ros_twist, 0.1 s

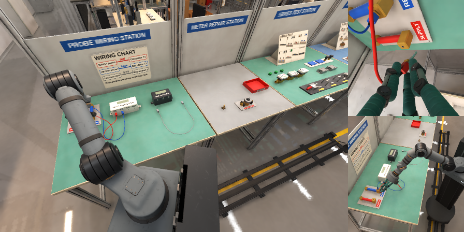R 680 -397 162, 69 -18 -70, -52 55 -65, 18. Base. Camera -49 93 862, 10 -64 -76, -99 -15 0

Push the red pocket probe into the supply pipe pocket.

twist: {linear: {x: 0.141, y: -0.055, z: -0.003}, angular: {x: -0.66, y: 0.19, z: 0.68}}
gripper: {position: 0.008}
cmd_vel: {linear: {x: 0.000, y: 0.000}, angular: {z: 0.00}}
